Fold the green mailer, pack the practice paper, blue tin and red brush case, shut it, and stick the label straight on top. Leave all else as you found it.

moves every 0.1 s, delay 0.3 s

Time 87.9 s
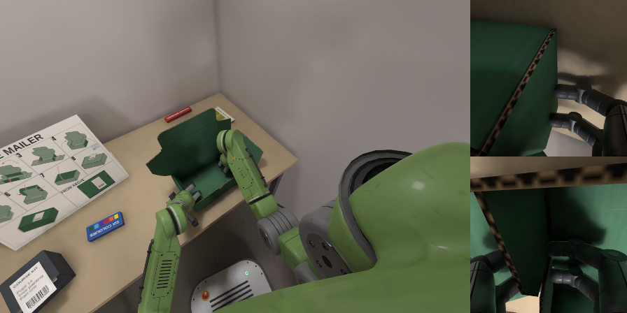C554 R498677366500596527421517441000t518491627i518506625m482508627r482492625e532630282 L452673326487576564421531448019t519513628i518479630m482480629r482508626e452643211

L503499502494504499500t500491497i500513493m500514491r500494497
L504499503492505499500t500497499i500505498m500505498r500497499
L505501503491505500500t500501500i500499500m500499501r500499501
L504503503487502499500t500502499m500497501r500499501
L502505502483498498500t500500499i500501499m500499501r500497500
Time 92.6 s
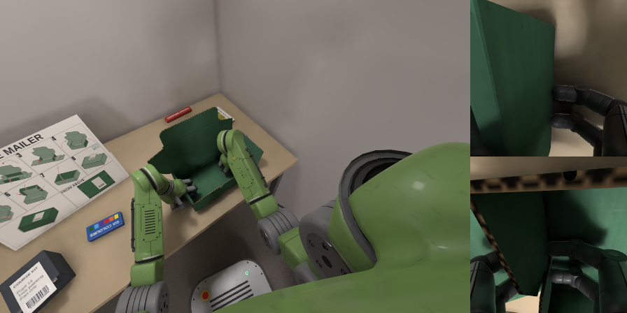C554 R498677366500596527421516441000t518491627i518506625m482508627r482492625e533630282 L452678327523595523426532441011t518511626i518484629m482484629r482510625e450639239

hold
L501500498504500505500
L501500497506499512500
L501499497506499516500
Rm500488495 L501499497506499517500t500496498i500513490r500488496
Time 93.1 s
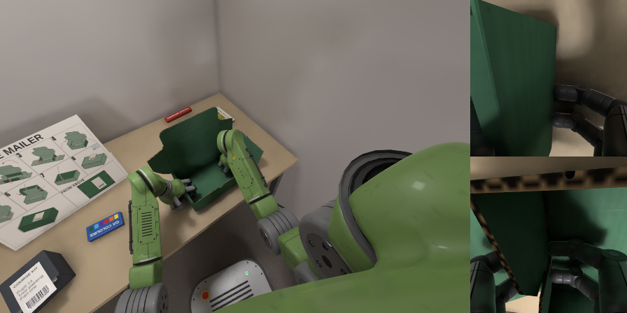C554 R498677366500596527421516441000t518491627i518506625m482508626r482492625e532630282 L452677327525594525427535442012t518511627i518484629m482484629r482511626e450639238

L501498497509499516500i500511492m500512489r500487494
L501497497512499514500i500509495r500486493
R500503500 L501496496513499513500t500498500m500510491r500486491
R499502501t500506497i500491495m500491497r500513491 L500496496513499513500i500508497r500485490
R499501502t500502499i500497498m500496499r500505497 L500497497514500514500m500509492r500485489
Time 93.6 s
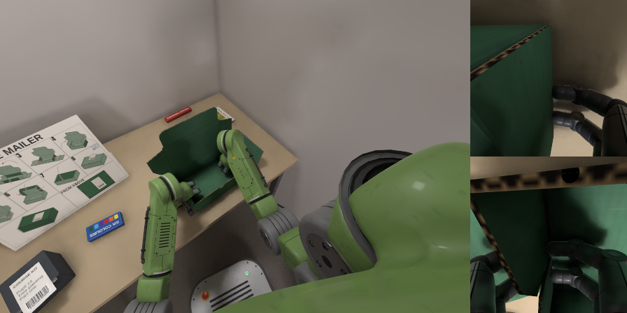C554 R498677365500596527421516441000t518491627i518506625m482508626r482492625e532630281 L452677326496594535421518442006t518510626i518488624m482489626r482512629e453640231

R500498501500500500500t500499500i500501500m500499500r500500501 L501497497513500513500t500497499i500507498r500484489
R502481499495500501500t500499500m500501500r500499500 L501498497509500509500t500496498m500509493
R502462498490499503500i500500499m500499500r500501500 Li500507499r500484488
R500450498488498505500i500501500m500501500r500500499 Lt500496497m500508494
R495450495488498505500t500498500i500502500m500502500r500498500
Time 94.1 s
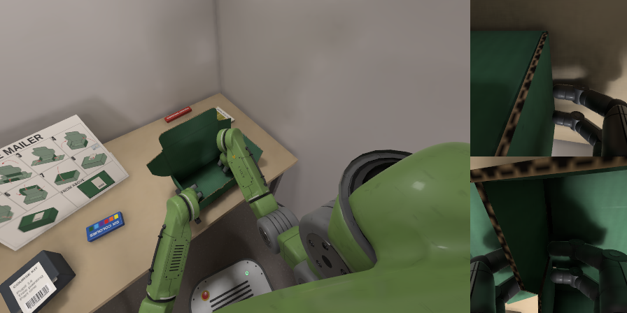C554 R497676366500597526421516440001t518490628i518507626m482509627r482492626e532630282 L452675325475582552419512443007t518510628i518488623m482489625r482512630e453642220

R479462487490498506500t500491501i500509502m500509501r500490502
R462476480493498507500t500498501i500504503m500503502r500496503 Li500506499r500485488
R452486476495499507500t500500502i500503504m500502503r500498504 Li500506500m500508495
R450490475495499507500t500504502i500501504m500500503r500499504 Lt500495497
R451493475495499508500t500506502i500498502m500497502r500502502 Lt500495496
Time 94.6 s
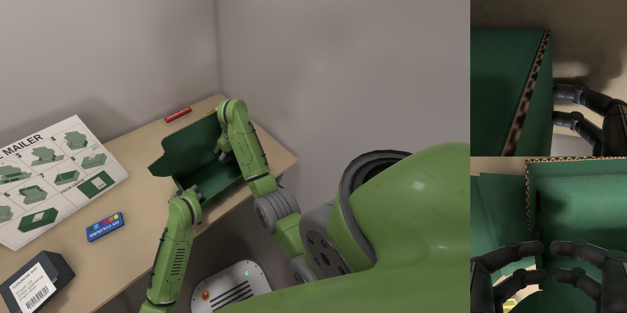C554 R492655362490599508423497437011t518484628i518511626m482513628r482487627e529619291 L452675325474580553418511443006t518510628i518488624m482489625r482511629e452643218

R451494475495499508500i500496501m500496501r500504501
R452499474494498509500t500504500i500495500m500495500r500505500 Lr500484487
R452504473494498509500t500504500i500495500m500495500r500505500e488505498 Li500505501
R453507472493499510500t500504500i500495500m500495500r500505500 Lm500508495
R456507473493499509500i500495500m500495500r500505500
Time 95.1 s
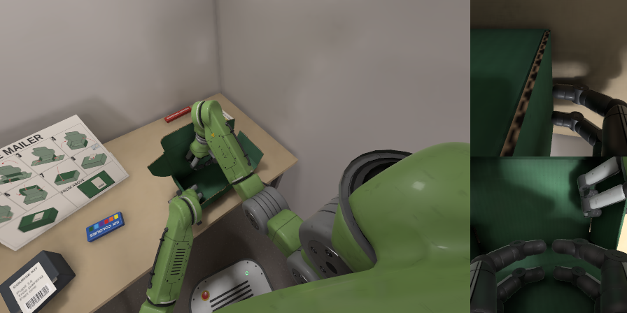C554 R466651349478597499425482436004t518491631i518511631m482512631r482488631e522618291 L452675325474581553418511443006t519510628i518488624m482489625r482511629e453643218

R473505483496499506500t500500499i500497499m500498499r500502499
R490501493t500502498i500495497m500497498r500505497 Lr500484487
Rr500505497
Ri500496498
R499501499500499501500 Lt500496497i500505501r500485487
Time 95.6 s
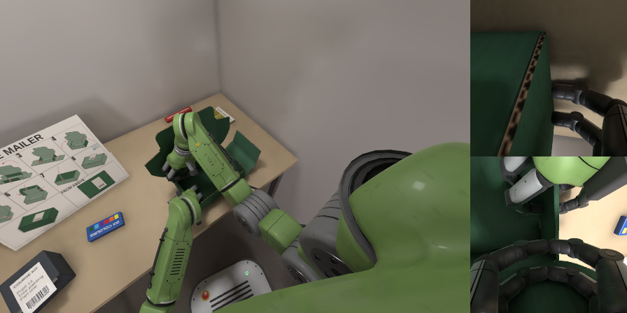C554 R446654337466593489429467437000t518493631i518507631m482506630r482492631e517622290 L451676325474581553419511443007t519510627i518487625m482488626r482511628e453643218

R493510491500497500500 Lt500497498i500503502m500506496r500486489
R489519483500496500500 Lt500498498i500502502m500505496r500487489
R492520486500497500500 Lt500499498i500501502m500505496r500488490
R497515494t500504499i500494497m500495498r500506498 Lt500499499i500501502r500490492
R501516497t500506498i500489493m500490494r500511494 L501498501t500501500m500505496
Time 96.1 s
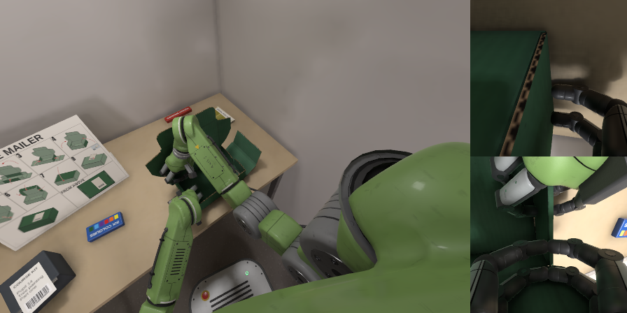C554 R444656334466593488431466436000t518493631i518506631m482505630r482493630e516623290 L451676325474581553419511443007t519509627i518487625m482488627r482510627e453643218

R502520498t500509496i500483490m500485490r500516489
R501524497 Li500502500m500504497
R501526497t500508499i500482492m500485490 L501499502t500499499i500505496r500493496
R501525497 L501500502
Rr500515491
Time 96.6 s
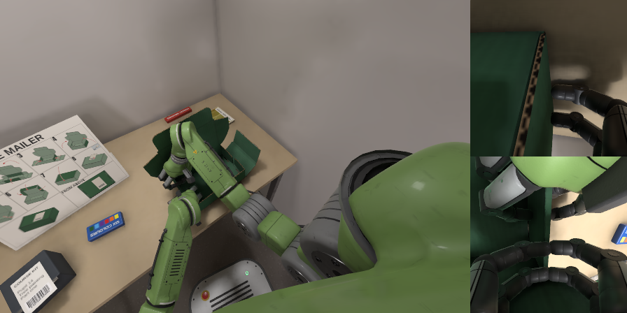C554 R442660333465593487433466434000t518496625i518508628m482505629r482494630e515625289 L451676325475581553418512444008t519510626i518486627m482488627r482510627e452643218

hold
Li500505497
R502522496t500509499i500479491m500483489r500517489 Lt500498499i500507495m500506496r500490494
R502511496t500511497i500476488m500480486r500520486 L502499501t500496498i500510493m500509494r500487492
R503498496500501499500t500511496i500477489 L503499499499498502500i500511493
R509486497502502498500t500507498i500482492m500485490r500515490 L503498498m500509494
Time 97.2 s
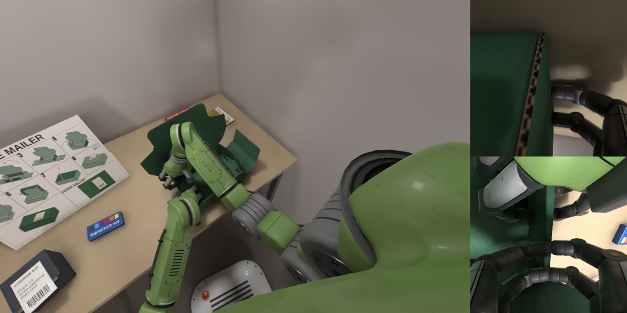C554 R442661334465593487433466434000t518497625i518509627m482505629r482495629e515625290 L451676325475580554418512444007t519509626i518486627m482488626r482511627e452643218

R517477501504502496500t500500501i500495498m500496497r500504497 L504497497499498502500r500487492
R531474508506502492500t500493502i500506501m500507501r500494501 L504497495499498501500m500511494r500488493
R542479514507502488500t500496502i500504501m500504502r500496501 L501497496498498501500
R546484516507502486500t500492501i500508500m500509501r500492500 L492499500496500499500
R545485518507503486500t500498500i500503500m500503500r500497500e509476497 L482499503495503498500e501500505
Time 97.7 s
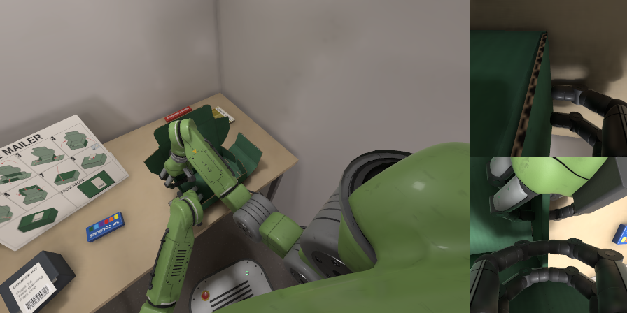C554 R446655332469595489430470435000t518495629i518506630m482505629r482494630e517623287 L452676323473581552419510442006t519509626i518487627m482487626r482509626e453642217

R544487523505504488500t500493500i500507500m500507500r500493500e510474499 L476500504493504498500e502502510
R543490527502506491500t500498499i500502500m500502500r500498500e510476505 L476501505493504498500e501501515
R541495533498509496500t500493500i500507500m500507500r500493500 L477502505492504498500
R539498537495512500500t500499500i500502500m500502500r500498500 L477502505492505498500t500496497
R537500539494513503500t500494500i500507500m500507500r500493500e508490526 L477502505492505498500r500489494e499500512
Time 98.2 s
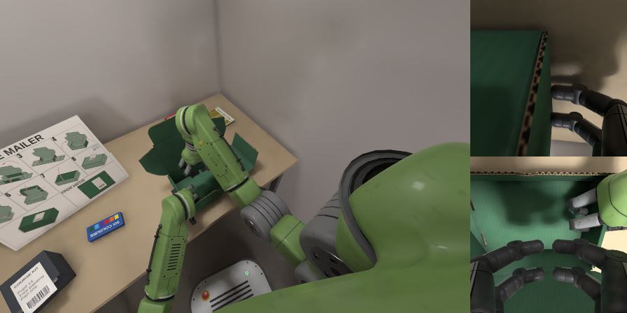C554 R468647342489599502423493436009t518487631i518513630m482513630r482487630e522613287 L446676324476585547418508443006t519509626i518487627m482487626r482509626e453643221

R536499538494512504500t500499500i500502500m500502500r500498500 L477502505492504498500t500495496i500509494m500510495
R540499534495509505500t500493500i500507500m500507500r500493500 L477503505491504498500
R544498529496505506500t500499500i500501500m500501500r500499500 L476502505491505498500
R546498524497502506500t500494500i500506500m500506500r500494500 L477502504492505499500r500490495
R544498520498501506500t500490500i500510500m500510500r500490500e519489516 L479501504493504499500t500495495e495498513
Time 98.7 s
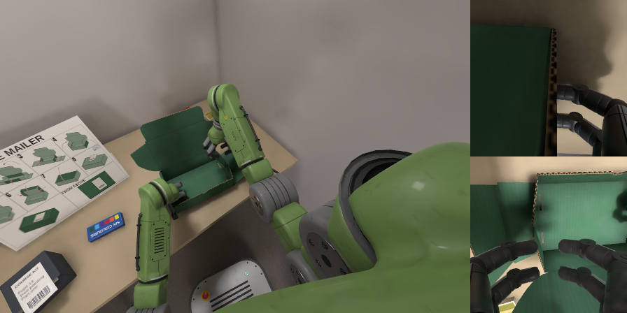C554 R488646361488599495412487453023t518480630i518520630m482520630r482480630e526607297 L434677326483591538413504450006t519509627i518488627m482487625r482509625e452643230

R528499512t500487506i500516508m500516508r500485508 L487501503495502499500
R510499504500500501500t500489507 L494501501r500490496
R500499499 Lm500510496
hold
hold
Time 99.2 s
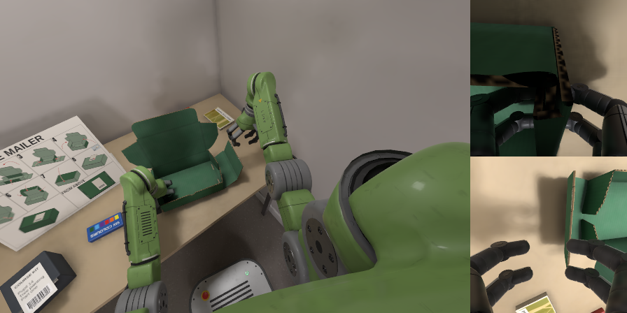C554 R508646374478597490412475459045t518469632i518530632m482530632r482470632e535603306 L424677328487595528410500457006t519509626i518488627m482487625r482509625e448641239

Rt500499500 Li500510493
R500499498t500499500
R500498497
Lr500490497
hold
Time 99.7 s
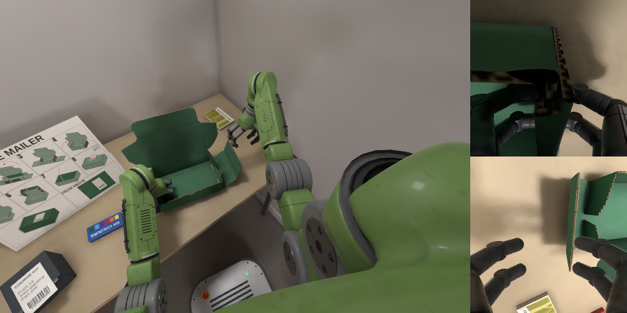C554 R509646374478597490412476459059t518463638i518538638m482538638r482463638e535603306 L423677329487595527410500457006t519509626i518488627m482487625r482509625e448640240

R500499499 Lt499494495
hold
R501503499499500501500 Lm500510497
R506518498498501504500 L501501498502500501500
R511532497497501508500 L501501498504501502500
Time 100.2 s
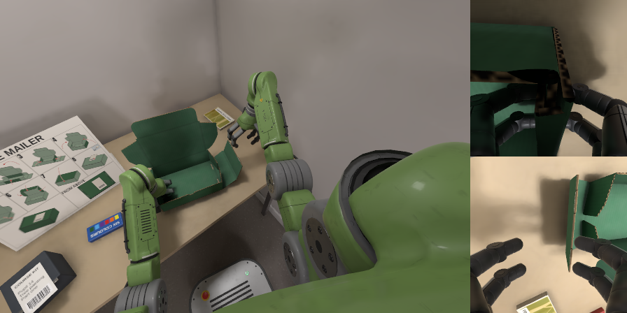C554 R509645373478597490412476459059t518463638i518538638m482538638r482463638e535603306 L423677329487595527410500457006t518509626i518488627m482487625r482509626e448640240

R511538495496501510500 L502501498505501503500m500510496
R505535494495502511500 L503501498506501503500t501494495r500490495
R491525490495501512500 L503501498507501502500
R477514486496501512500i500499499m500499499 L502500498506500502500
R470504484497500509500 L501500498504500502500
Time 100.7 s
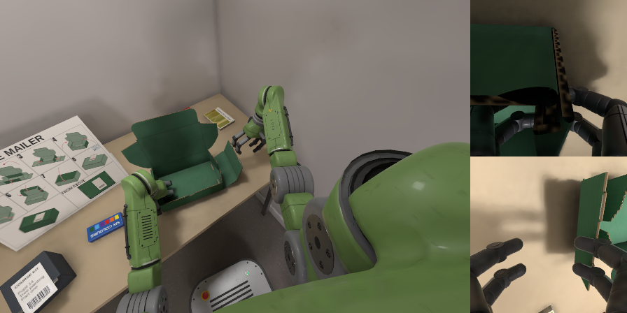C554 R512658372467593485415463462059t518463638i518538638m482538638r482463638e539609305 L424677328484593533409499458006t518509626i518488627m482487626r482509627e449642236

R468499484498500506500t500501500i500499500m500498500r500501500
R467496484498500505500i500500499m500500499r500500499 Li500509495r500489493
R468496484498500505500t500502498i500499498m500499498r500502497
R470496484t500503500i500495499m500496499r500504499
R472497484t500507499i500490498m500489498r500510498 Lt499495496
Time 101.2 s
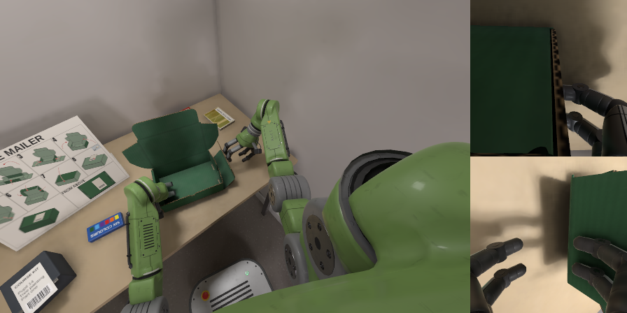C554 R499663365452585479422448465058t518463638i518537638m482537638r482463638e538617303 L424677328482590540409499459006t519509625i518487626m482488627r482509628e451643231

R473498485500500501500t500513496i500481494m500481494r500519495
R475501486500500500500t500512495i500483494m500482494r500518494 Lm500510494
R476503487501500497500t500513494i500482492m500482492r500519492
R477505488502500494500t500495497i500511500m500512499r500491498 Lt501494497i500509496
R482508490504500489500i500520503m500520503 Lr500489492
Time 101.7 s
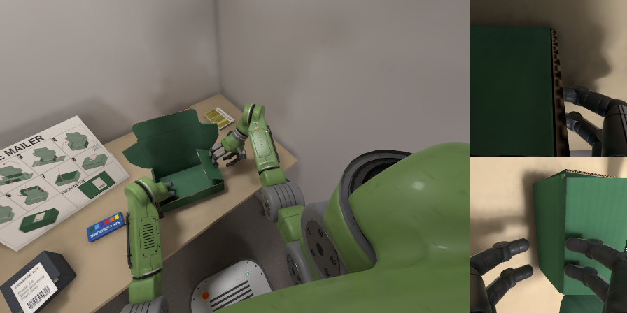C554 R484661357449583477424444466034t518473635i518523633m482523633r482476634e534620298 L424677328482590540409500459007t518510625i518487626m482488627r482509628e451643231

R488510493506500485500t500501500i500516507m500516507r500495501
R494507497507500485500t500501500i500512504m500511503r500497500
R498504498506500486500t500494503i500502501m500502501r500503500 Lt500495496
R498504498505500487500t500496501i500494498m500494498r500505498 Lr500488492
R499505499505500488500t500498501i500494499m500494499r500504499 Li500508496
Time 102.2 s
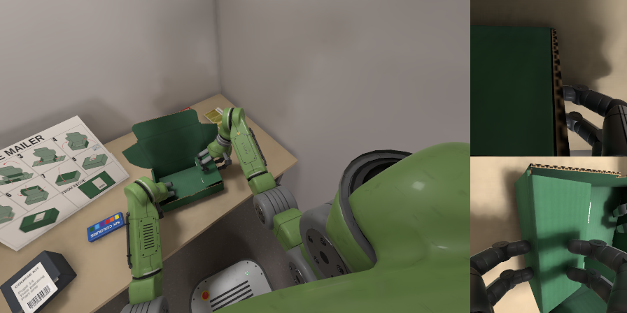C554 R476664354464592484416461463039t518474631i518529630m482529630r482474631e529621294 L424677328482590540409500459006t519509625i518488626m482488627r482509628e451643231

R500507499505500488500t500504499i500498500m500498500r500501500
R500509500505500489500t500498499i500499500m500499500r500502500
R501510500505500489500t500501498i500502501m500501501r500497501
R501510500505500489500i500500501r500500501 Li500508497
R502514499503499491500t500505498i500496499m500497499r500504499
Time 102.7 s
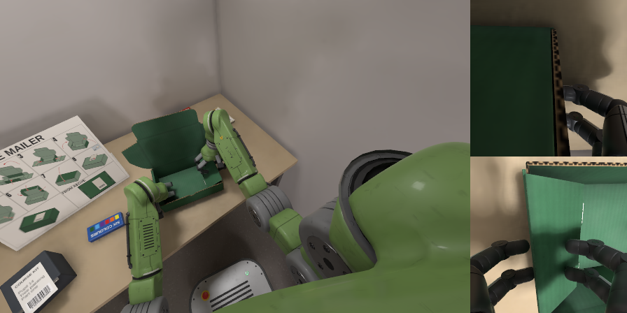C554 R476667354485599493410484460038t518472632i518526630m482527630r482475630e525619293 L424677328482590540409500459006t519509625i518488626m482488627r482509627e451643231

R502517498503500494500t500505498i500494498m500494498r500507498 Lt500495497
R503519497505500495500e500505492 Le500501500
R503518497506500496500t500503499i500495499m500495499r500506498 Lm500510493r500488491
R503515497t500503500i500496500m500496500r500506499
R502512499i500495499m500496500r500507498
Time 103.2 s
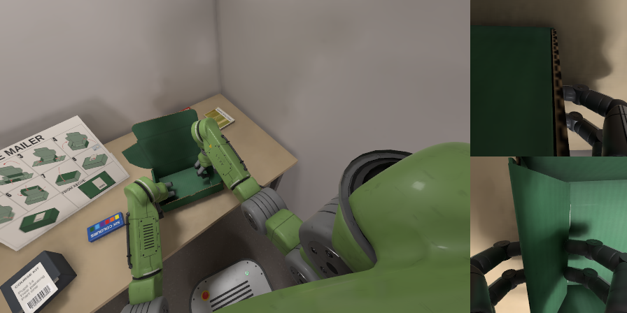C554 R477674354500600501408501460032t518475629i518524629m482524629r482477630e522620292 L424677328482590540409500459006t519509625i518488626m482488627r482509627e451643231

R502508499t500503499m500496499r500507498
R503505499t500503499i500496499m500496499r500507498
R503504499t500503499r500507498 Li500507497
R503504500i500496500m500495499r500507499
R503503500499500501500t500502499i500495499
